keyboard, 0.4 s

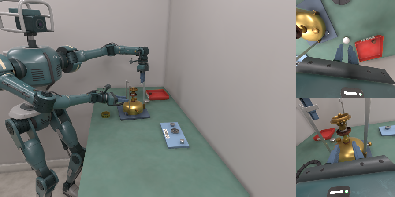R -130 484 1136, 89 21 41, 42 0 -91, 39. L -25 410 1322, 0 100 0, 32 0 95, 16. Base. Camera 590, 1 38 92, 100 -4 0

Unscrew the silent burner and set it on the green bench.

R> w1 L> a34 r27 s94 e20
